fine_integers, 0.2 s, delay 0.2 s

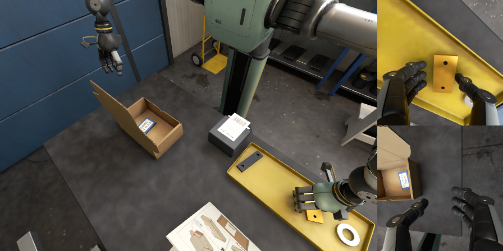R 589 -251 178, 25 17 -95, 4 -98 -17, 47, tips 0 -33 144, 23 31 146, 0 32 147, -23 31 146. L 471 616 21, 1 0 -100, -51 86 -1, 58, tips 0 40 145, 23 -36 146, 0 -36 146, -23 -35 146. Base. Camera 796 424 632, -38 -42 -82, -69 72 -5
58886,-25090,17819,-29436,-237,-3799,4721,0,-3329,14450,2303,3116,14632,0,3163,14652,-2303,3134,14625,47050,61609,2119,-8384,30233,-74,5762,0,3955,14487,2303,-3598,14626,0,-3577,14632,-2303,-3531,14637,0,0,0

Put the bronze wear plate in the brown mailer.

58922,-25035,17832,-29440,-235,-3796,4748,0,-3335,14435,2303,3158,14598,0,3171,14646,-2303,3142,14619,46857,61734,1648,-8416,30284,34,5137,0,3993,14489,2303,-2940,14626,0,-2809,14631,-2303,-2678,14636,5,5,4
